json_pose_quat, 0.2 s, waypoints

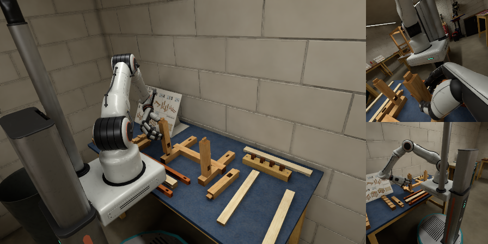R 406 171 177, 11 -86 -50, -99 -12 -1, 30, tips 20 40 176, 33 92 178, 8 91 177, -14 61 79, -31 60 72. Base. Camera -234 -681 804, 60 64 -47, 69 -72 -10
{"arm": {"position": [0.406, 0.171, 0.177], "rotation": [0.327, 0.647, -0.577, 0.376], "gripper": 0.030, "thumb": [0.020, 0.040, 0.176], "index": [0.033, 0.092, 0.178], "middle": [0.008, 0.091, 0.177], "ring": [-0.014, 0.061, 0.079], "little": [-0.031, 0.060, 0.072]}, "base": [0.000, 0.000, 0.000]}

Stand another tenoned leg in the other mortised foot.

{"arm": {"position": [0.406, 0.171, 0.172], "rotation": [0.326, 0.648, -0.576, 0.377], "gripper": 0.015, "thumb": [0.024, 0.074, 0.165], "index": [0.031, 0.073, 0.172], "middle": [0.009, 0.076, 0.171]}}
